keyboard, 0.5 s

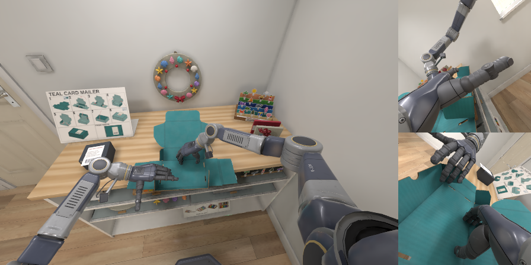R -51 593 431, -3 100 1, -100 -3 1, 65, tips 13 7 124, 21 86 126, 4 87 125, -12 87 121, -27 89 109. L -163 566 291, 46 89 4, -88 46 -8, 84, tips 123 -22 43, 26 -139 101, 4 -103 128, -13 -92 122, -33 -96 107. Base. Camera 1431, 0 67 74, 100 0 0

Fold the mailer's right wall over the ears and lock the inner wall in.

R> d4 r41 s14 e5 x65 thumb 4 52 -15 index -1 -32 -6 middle 0 -23 -4 ring 0 -13 0 little 1 -12 0 L> a34 r15 w42 q1 x1 middle 0 6 -2 little 1 3 1
